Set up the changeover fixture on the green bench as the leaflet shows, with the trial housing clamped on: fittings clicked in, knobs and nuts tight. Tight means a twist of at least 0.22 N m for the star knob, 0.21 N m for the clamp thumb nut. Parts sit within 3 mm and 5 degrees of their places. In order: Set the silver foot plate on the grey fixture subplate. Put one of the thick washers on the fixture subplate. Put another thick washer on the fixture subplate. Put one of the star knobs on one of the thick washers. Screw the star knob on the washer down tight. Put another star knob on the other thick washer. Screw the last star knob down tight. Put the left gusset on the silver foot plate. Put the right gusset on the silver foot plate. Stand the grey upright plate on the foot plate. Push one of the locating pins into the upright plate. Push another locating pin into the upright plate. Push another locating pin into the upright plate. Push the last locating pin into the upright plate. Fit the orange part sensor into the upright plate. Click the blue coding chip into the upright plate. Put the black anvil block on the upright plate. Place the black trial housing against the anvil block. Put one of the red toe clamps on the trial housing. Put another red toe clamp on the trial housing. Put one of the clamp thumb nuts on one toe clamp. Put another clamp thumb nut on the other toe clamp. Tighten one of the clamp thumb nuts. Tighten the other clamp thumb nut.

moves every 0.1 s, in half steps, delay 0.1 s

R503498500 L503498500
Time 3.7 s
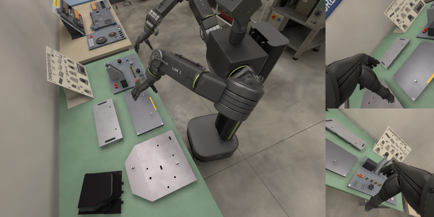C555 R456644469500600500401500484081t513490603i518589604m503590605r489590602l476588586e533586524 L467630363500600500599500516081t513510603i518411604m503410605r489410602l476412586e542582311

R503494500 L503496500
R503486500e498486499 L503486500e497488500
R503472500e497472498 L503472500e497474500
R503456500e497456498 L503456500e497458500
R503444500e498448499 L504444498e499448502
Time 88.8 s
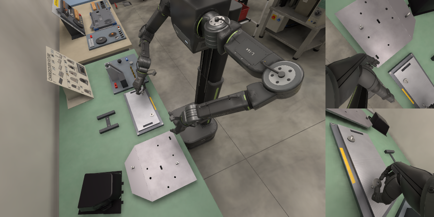C555 R445690418500600500439500421011t514522591i515555592m505537557r492535550l482534546e457642513 L494669345447548569496417555081t513511603i517411604m503410605r489410602l476412586e580588330

hold
hold
R499502504494502498500
R497506508490502497500e501494516
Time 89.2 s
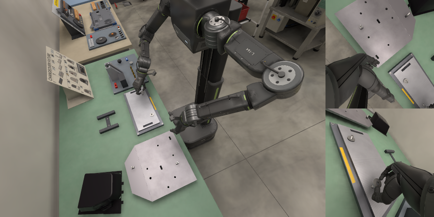C555 R445690419500600500439500421011t514522591i515555592m505537557r492535551l482534546e457642513 L494669345447548569496417555081t513511603i517411604m503410605r489410602l476412586e580588330

R497510508488500496500e503496520
R497510508490500497500e504498515
R501510506
R500510503
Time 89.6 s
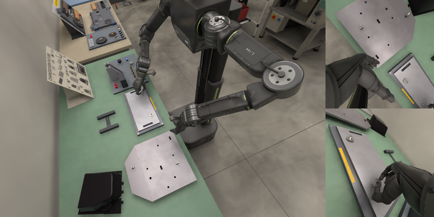C555 R444692419502600494438497421011t514522591i515555592m505537557r492535551l482534546e457642516 L494669345447548569496417555081t513511603i517411604m503410605r489410602l476412586e580588330

R502514501
R502516501
R500518503
R500518503
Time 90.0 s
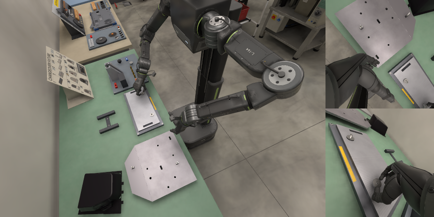C555 R444694419502600494438496421011t514522591i515555592m505537557r492535551l482534546e458642516 L494669345447548569496417555081t513511603i517411604m503410605r489410602l476412586e580588330

hold
hold
R500502503
hold
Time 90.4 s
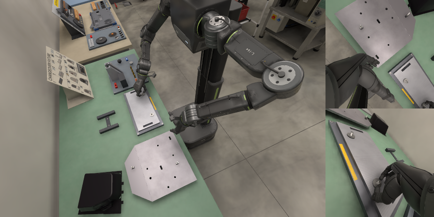C555 R444696419502600494438496421011t514522591i515555592m505537557r492535551l482534546e459643516 L494669345447548569496417555081t513511603i517411604m503410605r489410602l476412586e580588330

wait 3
Rt500501500i500498499
Rt499500500i500499500
Rt500499500i500501500
Rt500498500i500502500
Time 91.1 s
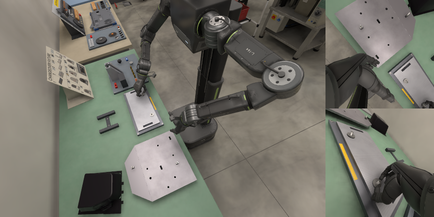C555 R444697419502600494438496421011t514522591i515554592m505537557r492535551l482534546e459643516 L494669345447548569496417555081t513511603i517411604m503410605r489410602l476412586e580588330

Rt500497500i500503500
Rt499493500i499509500m500500502r500500502l500500501
Rm500500504
Ri499506499l500500501
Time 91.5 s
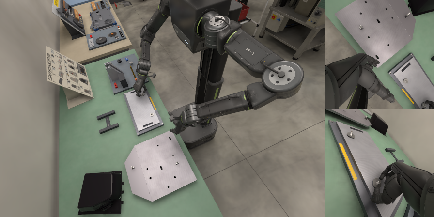C555 R444697419502600494438496421017t514518591i515558592m505537558r492534551l482534546e459643516 L494669345447548569496417555081t513511603i517411604m503410605r489410602l476412586e580588330

Rm500500503r500500502l500500501
Rl500500501
R503492502l500500501
R503480502r500499502l501499502
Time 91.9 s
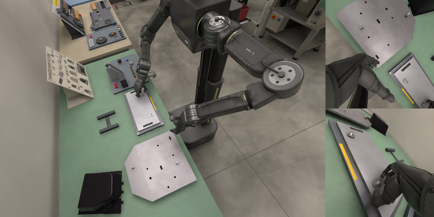C555 R444697419502600494438496421024t513514591i514564591m505537562r492534554l482534548e459643516 L494669345447548569496417555081t513511603i517411604m503410605r489410602l476412586e580588330

R500462503
R500444503l500500501
R500438503
R500446503
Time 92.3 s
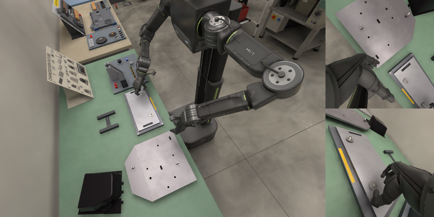C555 R444690419502600493438496421024t513514591i514564591m505537562r492533556l482533550e458642516 L494669345447548569496417555081t513511603i517411604m503410605r489410602l476412586e580588330

R500462503
hold
R502490501
hold
